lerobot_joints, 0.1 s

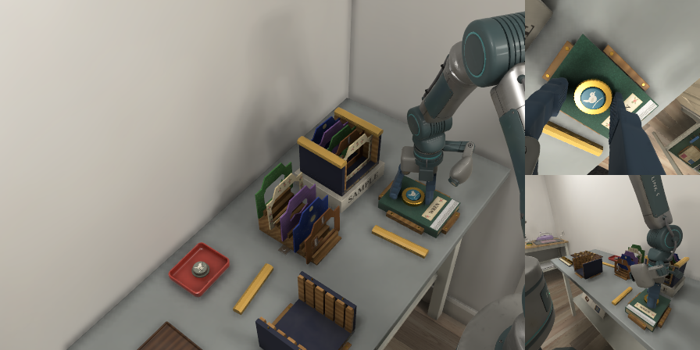R joints 27 51 102 -8 30 -147, 502 -259 40, -7 -5 -100, -79 -61 9, 67. Torso joints 252. Base. Camera -78 592 1159, 58 -38 -72, -61 -79 -8
{"j1.pos": 26.9, "j2.pos": 50.8, "j3.pos": 101.9, "j4.pos": -8.5, "j5.pos": 30.0, "j6.pos": -146.8, "grip.pos": 75, "t1.pos": 252.0, "forward.pos": 0.0, "left.pos": 0.0, "turn_left.pos": 0.0}

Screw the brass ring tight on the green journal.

{"j1.pos": 26.6, "j2.pos": 50.9, "j3.pos": 101.5, "j4.pos": -10.7, "j5.pos": 28.5, "j6.pos": -164.5, "grip.pos": 75, "t1.pos": 252.0, "forward.pos": 0.1, "left.pos": 0.1, "turn_left.pos": 0.0}
